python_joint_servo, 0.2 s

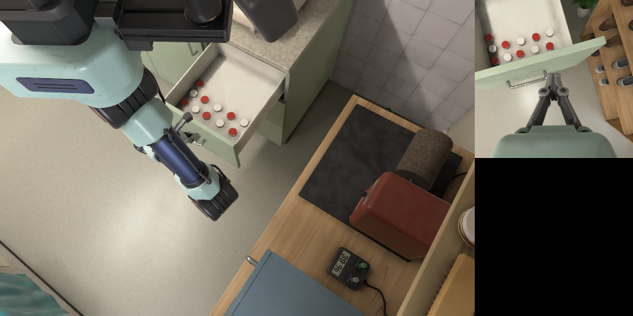R joints -142 -38 119 -35 -85 -80, 9 163 241, 39 42 -82, 73 -68 0, 0. Torso joints 483. Base. Camera 300 -317 1337, -11 35 -93, 99 9 -8
arm.servo_j([-2.485, -0.662, 2.070, -0.615, -1.489, -1.404])
arm.gripper.move(0.000)
torso.move(0.483)
base.move(0.000, 0.000, 0.000)

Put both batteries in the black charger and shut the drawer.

arm.servo_j([-2.627, -0.550, 1.919, -0.640, -1.475, -1.363])
